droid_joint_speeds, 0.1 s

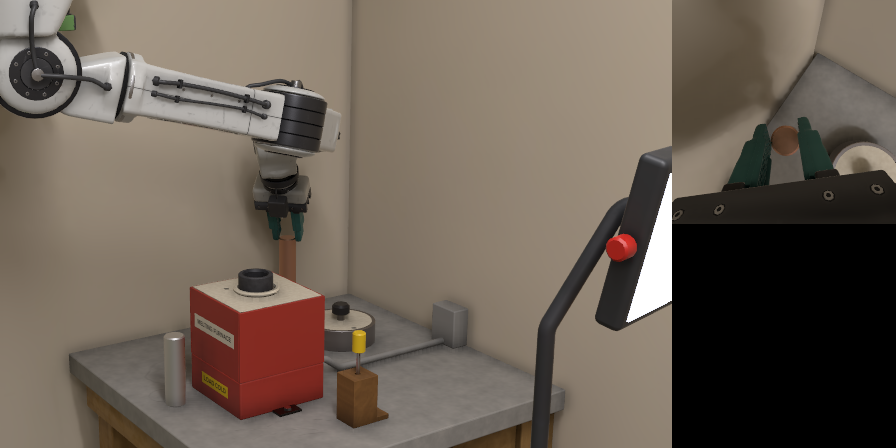R joints 13 76 -98 68 -108 49 16, 920 314 168, 35 34 -87, 70 -72 0, 31. Torso joints 488. Base. Camera -173 -1368 713, 56 79 -26, 82 -58 1

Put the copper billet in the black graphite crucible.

[0.29, 0.28, 0.03, 0.62, -0.03, 0.27, 0.43, 1.00, 0.000, 0.000, 0.000, 0.00]
